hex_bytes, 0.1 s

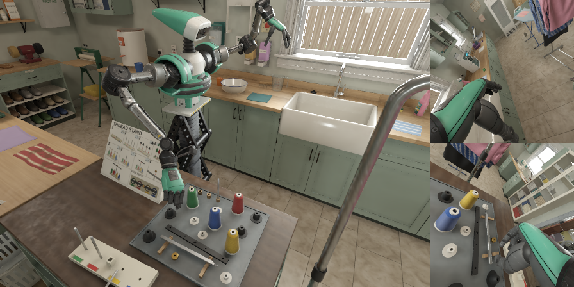R -144 660 620, -13 98 -13, 44 -6 -90, 10, tips 15 29 124, 15 65 126, 6 44 74, -10 40 66, -21 39 60. L 340 226 1381, 0 100 1, -91 0 42, 96, tips 15 12 123, 21 -106 124, 4 -106 125, -13 -107 122, -28 -104 102. Base. Camera 826, 0 53 85, 100 -1 0

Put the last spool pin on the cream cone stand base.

91779C7BB81483E825E5E800800800800800800800800800800800800800800800800800800800800800000800800800800800800800800800800800800800800800800800800
